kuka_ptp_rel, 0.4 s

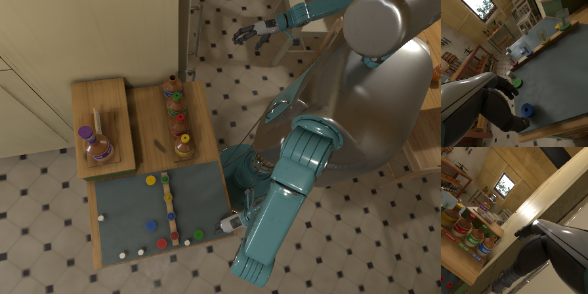R joints -2 71 -36 125 35 -7 16, 354 -201 311, 33 34 -88, 62 63 48, 96, tips 15 -12 123, 21 106 124, 4 106 125. L joints -21 60 -75 107 -28 -79 160, 23 397 73, 0 0 -100, -48 -88 0, 54, tips 15 -12 124, 24 -81 126, 7 -81 125. Torso joints 527. Base. Camera 165 535 1194, 4 -33 -94, -83 -54 15

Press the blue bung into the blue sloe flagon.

R: PTP_REL {A1 0.08, A2 0.01, A3 -0.04, A4 0.01, A5 0.03, A6 -0.03, A7 0.00}
L: PTP_REL {A1 2.11, A2 -3.64, A3 -1.20, A4 -7.25, A5 -0.43, A6 3.82, A7 1.12}
L: GRIP(28.9)
L: SET_thumb({thumb_x -0.1, thumb_y -13.0, thumb_z -0.4})
L: SET_index({index_x 0.0, index_y 13.6, index_z -0.2})
L: SET_middle({middle_x 0.0, middle_y 13.1, middle_z 0.1})
